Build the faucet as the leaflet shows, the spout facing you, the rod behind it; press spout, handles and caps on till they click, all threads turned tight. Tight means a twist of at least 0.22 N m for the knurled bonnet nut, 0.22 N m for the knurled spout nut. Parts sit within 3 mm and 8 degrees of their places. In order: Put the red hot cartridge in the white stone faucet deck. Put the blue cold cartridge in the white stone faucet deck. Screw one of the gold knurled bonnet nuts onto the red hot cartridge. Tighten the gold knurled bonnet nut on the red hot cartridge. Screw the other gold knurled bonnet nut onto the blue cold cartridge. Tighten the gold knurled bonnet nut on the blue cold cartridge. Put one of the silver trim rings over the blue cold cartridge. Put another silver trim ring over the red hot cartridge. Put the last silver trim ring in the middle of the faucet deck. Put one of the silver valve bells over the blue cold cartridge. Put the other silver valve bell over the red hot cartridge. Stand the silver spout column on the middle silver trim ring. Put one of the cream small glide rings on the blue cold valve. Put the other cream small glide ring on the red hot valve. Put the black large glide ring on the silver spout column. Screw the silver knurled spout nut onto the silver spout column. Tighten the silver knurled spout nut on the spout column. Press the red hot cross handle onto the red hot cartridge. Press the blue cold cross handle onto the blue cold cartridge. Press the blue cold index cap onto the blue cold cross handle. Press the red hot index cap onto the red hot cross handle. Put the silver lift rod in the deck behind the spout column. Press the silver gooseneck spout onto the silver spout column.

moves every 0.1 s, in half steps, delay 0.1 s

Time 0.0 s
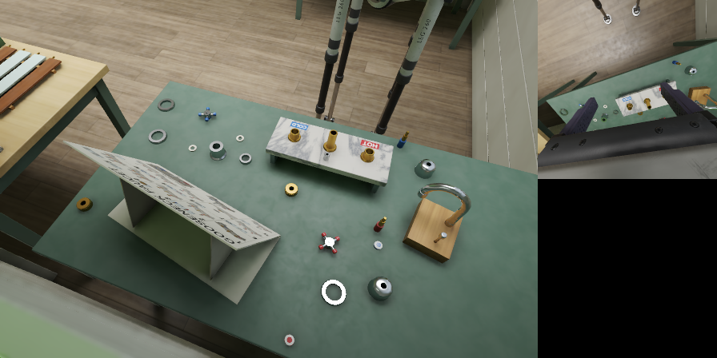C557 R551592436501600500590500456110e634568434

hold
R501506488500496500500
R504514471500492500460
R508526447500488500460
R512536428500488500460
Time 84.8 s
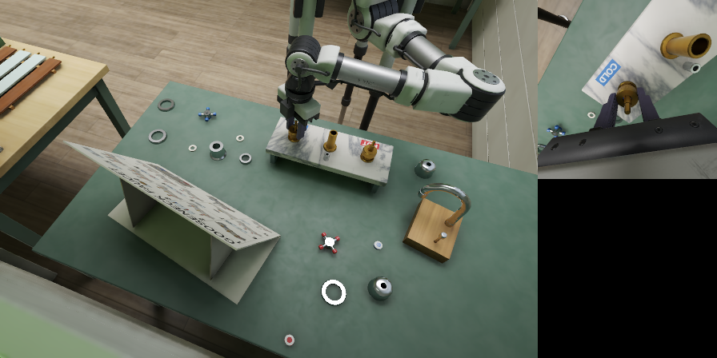C557 R518659390500600500555500416035e606611373

R502500497498584499510
R502500497498558499500
R502500497497512500500
R502500497497458500500e502496501
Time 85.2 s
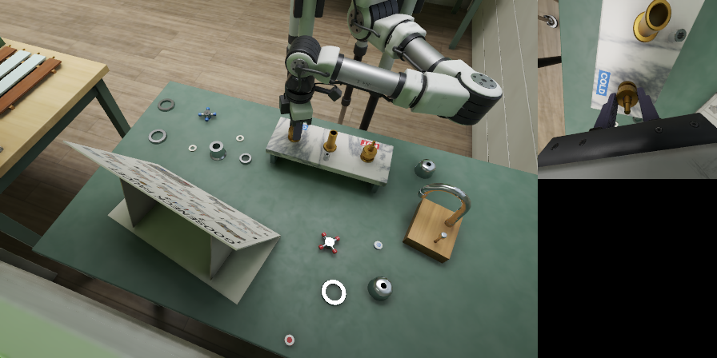C557 R518659390500600501511501401035e606613373

R501500498500416500500
R499500502500398500500
R499500502500396500500
R500500500502396501500
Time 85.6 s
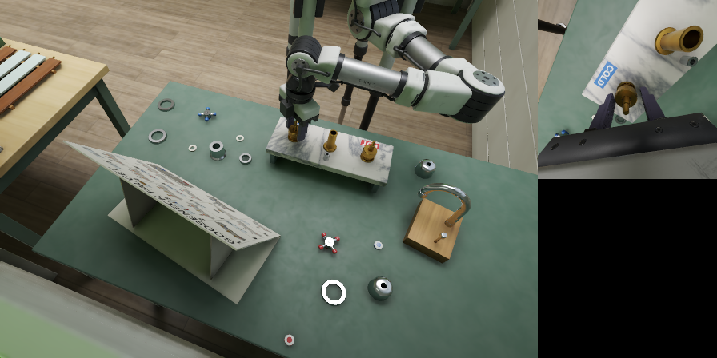C557 R518659390500600500558500418045e606611373

R500500500502394501500
R500500500500394500500
R500500500500394500500
R500500500502394501500e505486503
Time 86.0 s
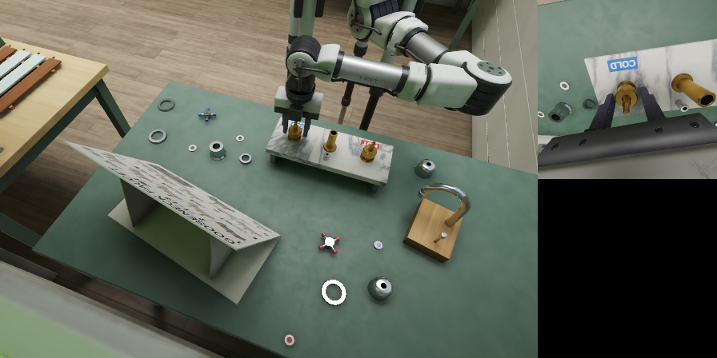C557 R518659390500600500599500484045e607606374

R500500500502394501500
R499500502502394501500
R500498500500394500500
R500500500500394500500
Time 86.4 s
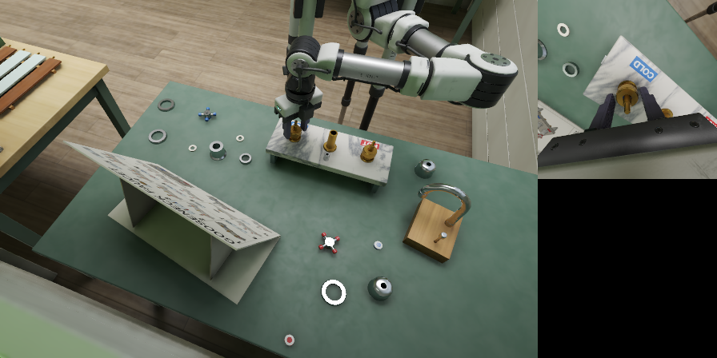C557 R518659390500600500581500559045e607602375

R500500500500394500500
R500500500500394503500e503480507
R500500500500394503500
R500500500502394501500
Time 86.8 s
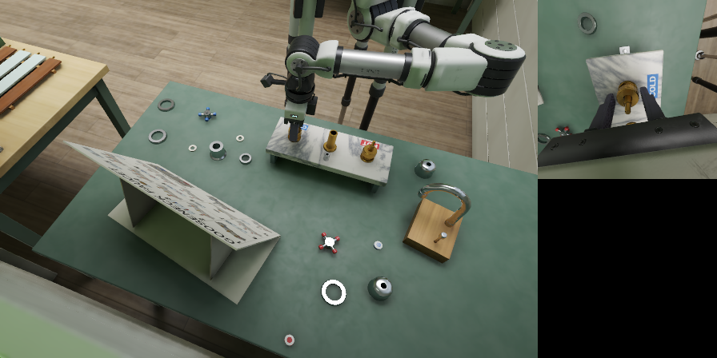C557 R518659390500600500514500599045e607596376

R500500500500394500500
R500500500500394500500
R499500502502396501500
R500498500502396501500e497474508
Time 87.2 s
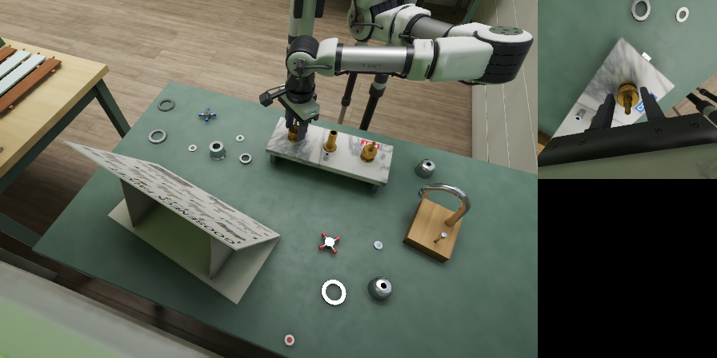C557 R518659390500600500439500579045e607589378

R500498500500394500500e497482505
R500500500500394500500e500506497
R500502500502394501500
R498500499502394501500e498492503
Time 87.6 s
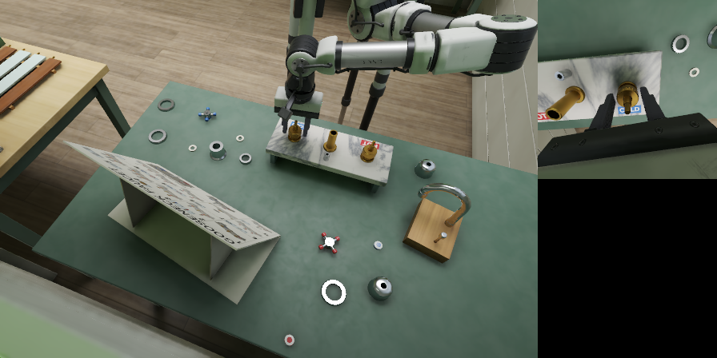C557 R518659390500600500401500512045e607586378

R500498500500400500460e500510497
R500500500500436500460
R500502500500474500460
R500500500
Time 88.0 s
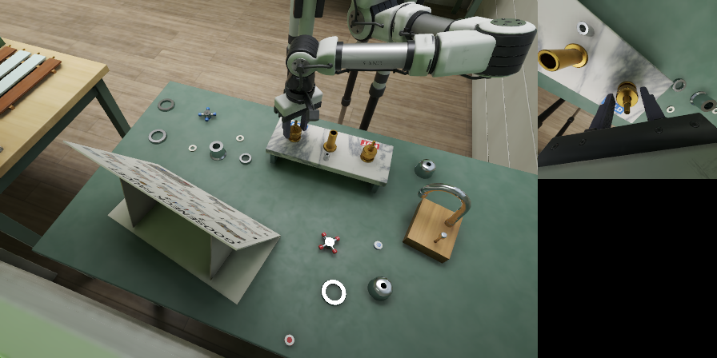C557 R518659390500600500415500448045e607587378

R499498502500498500464
hold
hold
hold
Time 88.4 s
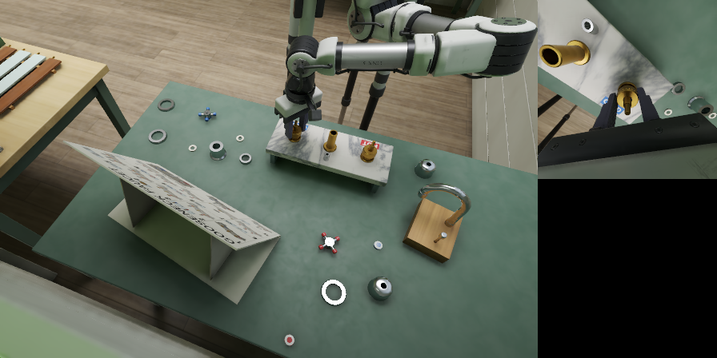C557 R518659390500600500417500445035e607586378

hold
R499498502500546500500
R499498502500592500500e503534490
R499500502500608500500
R500500500498608499500
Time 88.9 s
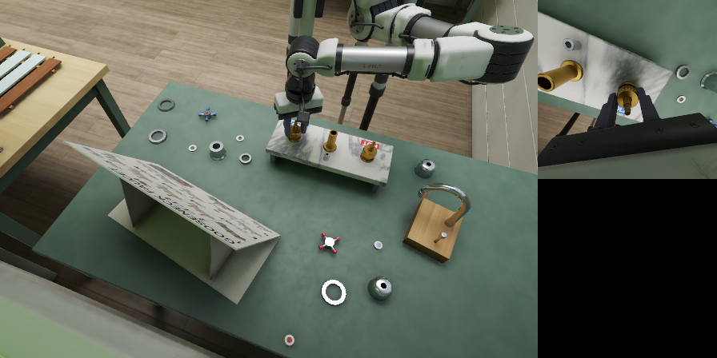C557 R518659390500600500401500484035e607590377

R500500500498610499500
R500500500498610499500
R502500501498608499500e500532493
R502500501498608499500
